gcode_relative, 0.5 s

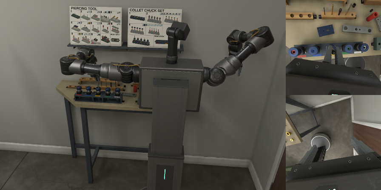R 452 -443 289, 0 0 -100, 0 -100 0, 110. L 459 553 179, 41 -11 -91, -25 -97 0, 11. Base. Camera -1379 35 1032, 88 8 -46, 10 -100 1

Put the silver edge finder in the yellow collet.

T2 G91 G1 X-0.7 Y-0.7 Z-2.0 A0.0 B0.0 C0.0 S0.0
